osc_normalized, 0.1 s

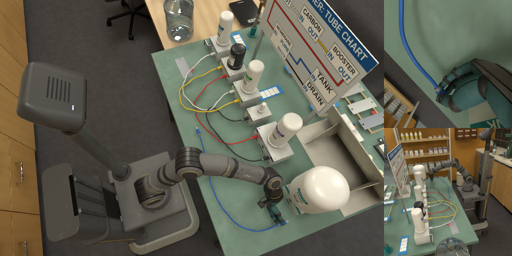R 506 -283 52, 15 -96 -25, 0 26 -97, 9, tips 14 30 103, 21 51 105, 6 52 104. Base. Camera 162 -207 1043, 14 39 -91, 94 -34 0

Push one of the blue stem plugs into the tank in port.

[0.013, 0.095, -0.015, 0.001, 0.004, -0.009, 1.00, 0.000, 0.000, 0.000, 0.000, 0.000, 0.000, 0.000, 0.000, 0.000, 0.000, 0.000, 0.000]
